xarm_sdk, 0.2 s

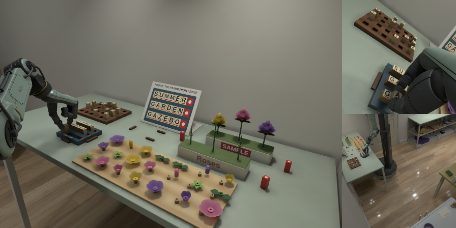R 139 348 56, -1 1 -100, 78 63 0, 2, tips 20 41 149, 21 70 150, 8 54 76, -13 51 67. Camera 351 -544 445, 22 90 -38, 97 -23 3
arm.set_servo_cartesian([139.0, 347.6, 55.8, -179.9, -0.5, 128.9])
arm.set_gripper_position(16)
arm.move_thumb(19.7, 40.8, 148.6)
arm.move_index(21.4, 70.3, 150.0)
arm.move_middle(8.1, 54.0, 75.9)
arm.move_ring(-13.4, 51.3, 67.1)

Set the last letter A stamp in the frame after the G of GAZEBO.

arm.set_servo_cartesian([139.0, 347.6, 50.8, -179.9, -0.4, 129.0])
arm.set_gripper_position(0)
arm.move_thumb(21.3, 55.1, 143.6)
arm.move_index(23.4, 56.5, 145.3)
arm.move_middle(8.0, 53.1, 76.4)
arm.move_ring(-13.4, 50.5, 67.7)
